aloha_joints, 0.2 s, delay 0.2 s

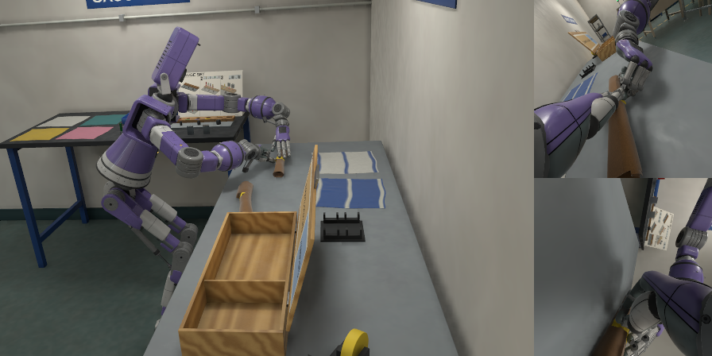R joints 90 53 -74 106 -80 22 77, 571 -64 882, 80 32 -50, -37 93 0, 0, tips 8 46 122, 20 39 115, 6 40 64, -10 38 59. L joints 112 23 -85 60 118 -63 -61, 608 22 873, 0 -8 -100, -3 100 -8, 30, tips 55 -104 74, 27 -143 97, 5 -153 102, -18 -145 97. Torso joints 361. Base. Camera 600 -2163 1628, -3 93 -37, 100 1 -6
[1.958, 0.408, -1.488, 1.048, 2.055, -1.105, -1.067, 0.31, 0.055, -0.104, 0.074, 0.027, -0.143, 0.097, 0.005, -0.153, 0.102, -0.018, -0.145, 0.097, 1.574, 0.934, -1.296, 1.857, -1.402, 0.392, 1.336, 0.00, 0.008, 0.046, 0.122, 0.020, 0.039, 0.115, 0.006, 0.040, 0.064, -0.010, 0.038, 0.059, 0.361, 0.000, 0.000, 0.000]

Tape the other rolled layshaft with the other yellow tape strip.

[1.962, 0.398, -1.500, 1.046, 2.043, -1.111, -1.066, 0.29, 0.055, -0.104, 0.074, 0.030, -0.139, 0.101, 0.004, -0.153, 0.102, -0.018, -0.145, 0.097, 1.590, 0.996, -1.321, 1.959, -1.489, 0.367, 1.452, 0.19, 0.016, 0.020, 0.124, 0.017, 0.068, 0.125, 0.006, 0.044, 0.073, -0.010, 0.039, 0.065, 0.361, 0.000, 0.000, 0.000]
